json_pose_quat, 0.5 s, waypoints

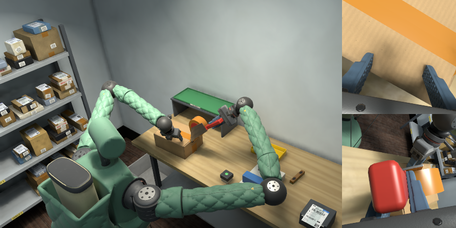R 651 -194 273, -55 65 -53, 0 63 78, 22. L 586 49 120, 48 16 -86, 31 -95 0, 72. Base. Camera -503 -1059 1305, 59 60 -54, 65 -75 -12
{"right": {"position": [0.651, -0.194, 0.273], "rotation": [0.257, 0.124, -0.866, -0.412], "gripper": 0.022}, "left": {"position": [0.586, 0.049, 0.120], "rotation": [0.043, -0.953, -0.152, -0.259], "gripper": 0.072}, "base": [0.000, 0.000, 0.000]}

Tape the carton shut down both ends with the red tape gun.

{"right": {"position": [0.651, -0.209, 0.255], "rotation": [0.252, 0.133, -0.850, -0.444], "gripper": 0.000}, "left": {"position": [0.586, 0.049, 0.116], "rotation": [0.042, -0.954, -0.150, -0.255], "gripper": 0.073}, "base": [0.000, 0.000, -0.001]}
